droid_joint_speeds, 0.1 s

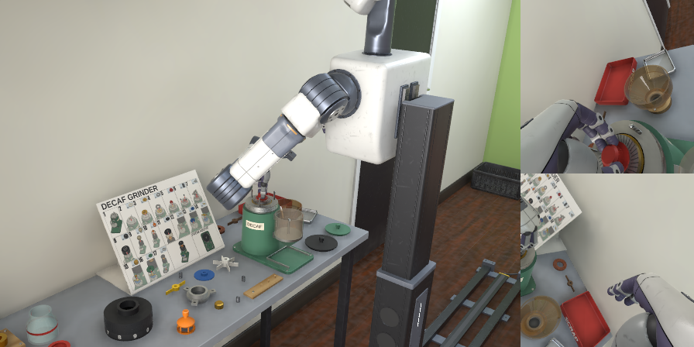R joints 5 53 2 126 62 -79 0, 450 -300 396, 0 0 -100, 87 50 0, 96, tips 15 -12 123, 21 106 124, 4 106 125, -13 107 122, -28 104 102. L joints 36 25 -70 104 29 -60 22, 449 -27 221, 0 1 -100, -65 76 1, 18, tips 16 -29 124, 24 -61 125, 6 -63 125, -10 -40 60, -21 -39 54. Torso joints 920. Base. Camera -642 1353 961, 58 -73 -36, -77 -63 3

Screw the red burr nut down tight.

[0.00, 0.00, 0.00, -0.01, 0.00, 0.00, 0.00, 0.00, 0.000, 0.000, 0.000, 0.000, 0.000, 0.000, 0.000, 0.000, 0.000, 0.000, 0.000, 0.000, 0.000, 0.000, 0.000, 0.58, 0.00, -0.41, -0.50, 1.84, 0.28, -2.31, 0.96, 0.000, 0.000, 0.000, 0.000, 0.000, 0.000, 0.000, 0.000, 0.000, 0.001, -0.008, -0.016, -0.003, -0.010, -0.012, 0.000, 0.000, 0.000, 0.00]
